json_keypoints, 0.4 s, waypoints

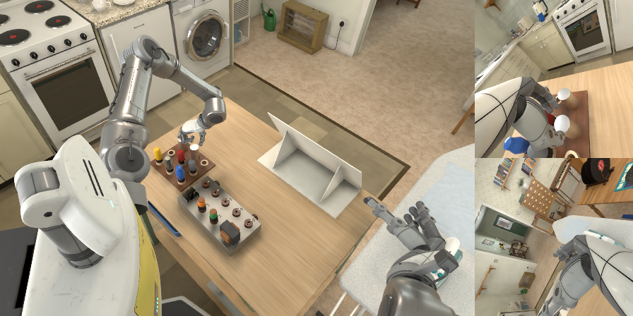R 616 -39 604, 5 99 -10, 89 -9 -44, 104, tips 9 -10 133, 25 112 135, 7 113 135, -11 113 131. L 283 667 114, 0 0 -100, 92 -40 0, 43, tips 14 -21 134, 26 -81 135, 7 -81 136, -11 -44 71. Camera 250 -283 1116, 15 63 -76, 98 -22 1
{"right": {"points": [609.8, -158.6, 616.4, 560.9, -33.6, 631.0, 671.5, -45.2, 576.9], "thumb": [8.8, -9.9, 133.1], "index": [24.9, 112.2, 134.9], "middle": [6.5, 112.7, 135.3], "ring": [-11.4, 113.1, 131.3]}, "left": {"points": [282.7, 666.6, 233.5, 311.8, 653.9, 113.5, 253.6, 679.1, 113.5], "thumb": [13.8, -21.2, 134.0], "index": [25.9, -80.7, 135.4], "middle": [7.2, -80.9, 135.7], "ring": [-10.9, -43.6, 71.4]}}

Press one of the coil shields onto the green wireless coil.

{"right": {"points": [609.9, -158.4, 616.4, 561.0, -33.4, 631.0, 671.6, -45.0, 576.9]}, "left": {"points": [284.6, 665.4, 202.0, 313.5, 652.4, 82.0, 255.0, 677.7, 82.1], "thumb": [13.4, -20.4, 133.9], "ring": [-10.9, -43.6, 71.5]}}
